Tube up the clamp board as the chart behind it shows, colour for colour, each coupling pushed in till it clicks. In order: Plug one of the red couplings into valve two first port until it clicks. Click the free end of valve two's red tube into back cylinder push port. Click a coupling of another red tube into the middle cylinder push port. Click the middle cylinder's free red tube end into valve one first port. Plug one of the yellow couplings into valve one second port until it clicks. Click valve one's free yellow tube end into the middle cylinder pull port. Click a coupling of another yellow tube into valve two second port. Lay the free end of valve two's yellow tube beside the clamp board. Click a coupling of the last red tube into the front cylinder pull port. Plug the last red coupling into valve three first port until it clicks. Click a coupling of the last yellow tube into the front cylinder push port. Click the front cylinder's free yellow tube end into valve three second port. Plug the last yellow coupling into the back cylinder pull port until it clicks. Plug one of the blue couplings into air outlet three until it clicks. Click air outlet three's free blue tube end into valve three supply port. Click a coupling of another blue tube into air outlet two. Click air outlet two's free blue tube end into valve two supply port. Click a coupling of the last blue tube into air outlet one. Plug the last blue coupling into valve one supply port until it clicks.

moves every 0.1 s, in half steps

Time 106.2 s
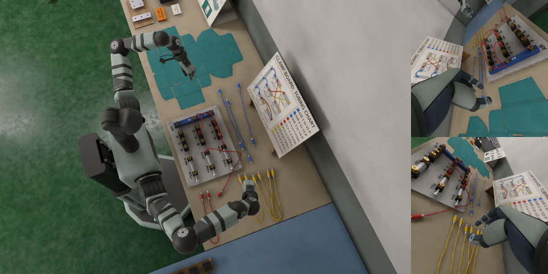C570 R531855321500600500512500599013t513522605i513558606m505536563r492534555e469788264 L463851468499600500427500569013t513478604i513442605m506463562r492467556e383810482

hold
hold
hold
hold
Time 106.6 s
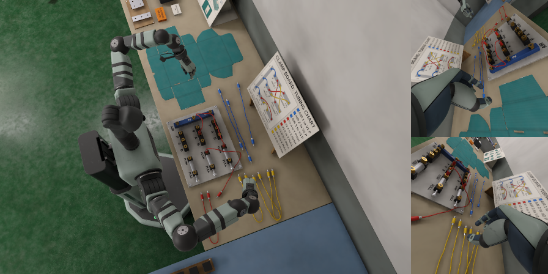C570 R531855320500600501512499599013t513522605i513558606m505536563r492534555e470788265 L463850468500600501428499569013t513478604i513442605m506463562r492467556e383810484

hold
hold
hold
hold
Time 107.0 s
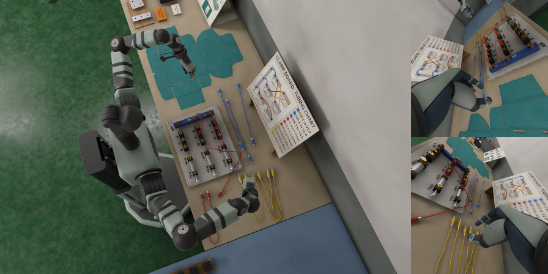C570 R532855322500600500512500599013t513522605i513558606m505536563r492534555e470788266 L463851469499600500427499569013t513478604i513442605m506463562r492467556e383810484

hold
hold
R483508506498494504500
R465518513497488509500
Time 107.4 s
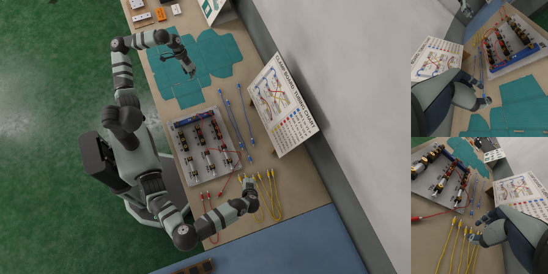C570 R530856322499600500510500599013t513522605i513558606m505536563r492534555e470788266 L463851469499600500428499569013t513478604i513442605m506463562r492467556e383810484

R451526520494478516500
R445534522489466524500
R449538521486458530500
R462540518486454533500
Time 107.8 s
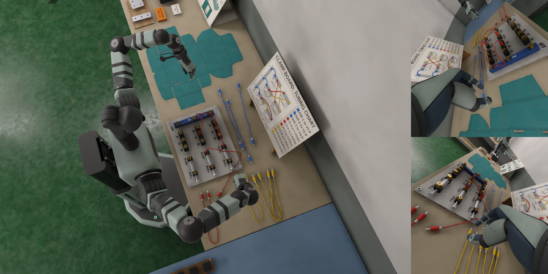C570 R520862326486599492490506599013t513522605i513558606m505536563r492534555e476786275 L463851469499600500427499569013t513478604i513442605m506463562r492467556e383810484

R471542514487454535500
R474544512487454535500
R478546510487454535500
R481552508486454533500
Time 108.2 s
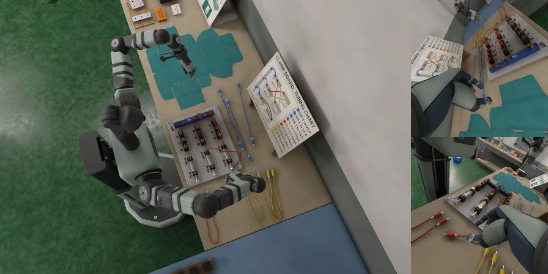C570 R513872329465589471451509587013t513522605i513558606m505536563r492534555e490788296 L463851469499600500427499569013t513478604i513442605m506463562r492467556e383810484

R482562509486454533500
R480570510487456532500
R479572509490466525500
R483568506494478516500
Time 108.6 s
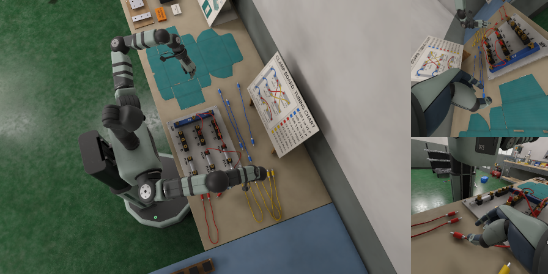C570 R509886331458577451425502566013t513522605i513558606m505536563r492534555e499801319 L463851469499600500427499569013t513478604i513442605m506463562r492467556e383810484

R488552500497488507500
R493538497
R499520498
R499506498
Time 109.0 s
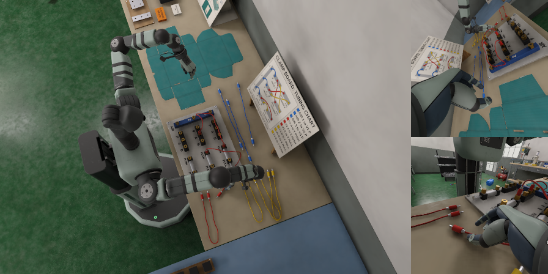C570 R508895331459574448421500562013t513522605i513558606m505536563r492534555e501809324 L463851469499600500428499569013t513478604i513442605m506463562r492467556e383810484

hold
hold
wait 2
R499500496
hold
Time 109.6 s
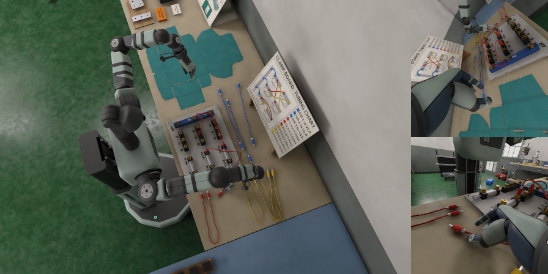C570 R508895331459575448422500562013t513522605i513558606m505536563r492534555e501809323 L463851469499600500427499569013t513478604i513442605m506463562r492467556e383810484

hold
hold
R491498482
R481500467
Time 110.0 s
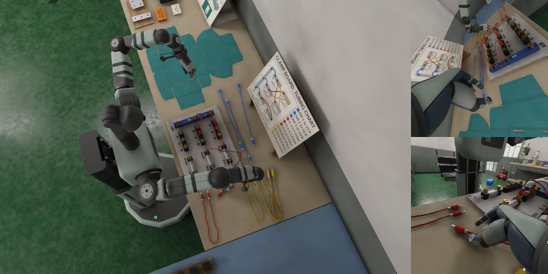C570 R507895329459575448422500562013t513522605i513558606m505536563r492534555e501808323 L463851469499600500428499569013t513478604i513442605m506463562r492467556e383810484

R477506460
R477510465
R485516477
R495518489
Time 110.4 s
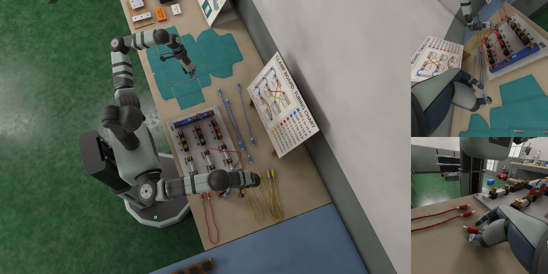C570 R503898322459575448422500562013t513522605i513558606m505536563r492534555e500806320 L463851469500600500428499569013t513478604i513442605m506463562r492467556e383810484

R498512497
hold
hold
Ri499499500
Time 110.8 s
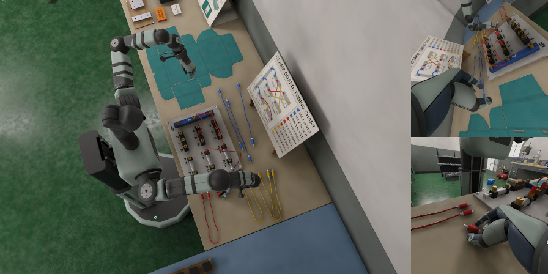C570 R503899323459575448422500562013t514522605i513557606m505536563r492534555e501807320 L463851469499600500427499569013t513478604i513442605m506463562r492467556e383810484

Rt498501500i499498500
R498504497t499505500i500495500
Ri500494500
R499506498t499507500i500493500
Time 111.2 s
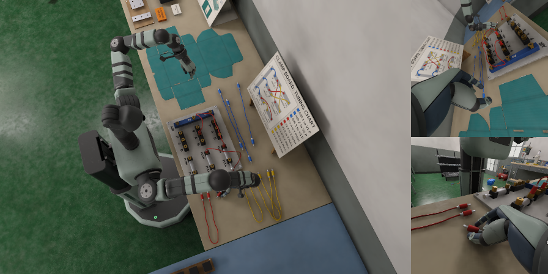C570 R503899323459575448422500562009t514524605i513556606m505536563r492534555e501807320 L462851469500600500427500569013t513478604i513442605m506463562r492467556e383810484

Rt498506499i500493499
R501506494502500499500t498506499i500492499
R501506494t499506499i501491499
Rt499502500i500495499
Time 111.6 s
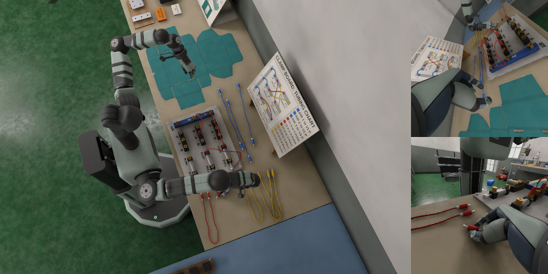C570 R503899323458575448422499562003t514529605i513552607m505536563r492534555e501808320 L462851469500600500427500569013t513478604i513442605m506463562r492467556e383810484

Rt499506498i501490497m500500499r500500499
Rt500511496i502486495m500500497r500500497
Rt500513495i502484494
Rm500500497
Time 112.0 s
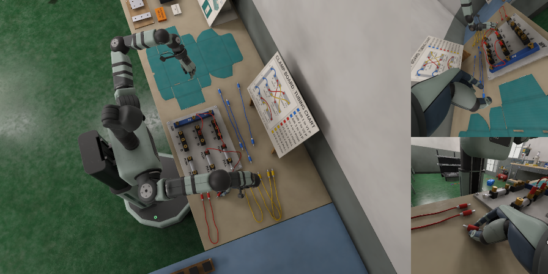C570 R503899323458575448422499562002t514529604i514551606m505536560r492534553e501808320 L463851469499600500427499569013t513478604i513442605m506463562r492467556e383810484

Rt500514495i502484494m500500497r500500498
R501502497r500500498
R501486497
R501462497m500500497r500500498
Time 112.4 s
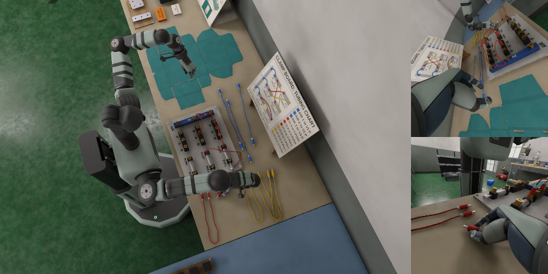C570 R503897323459575448422500562001t513529604i513550606m505536558r492534551e500807320 L463851469499600500428499569013t513478604i513442605m506463562r492467556e383810484

R499432513505498497500t500510497i502489496r500500498
R496410531511496495500t500506499i501492498
R494398549520492494500t500506498m500501498r500501499
R494394564531490492500t500508498m500501499
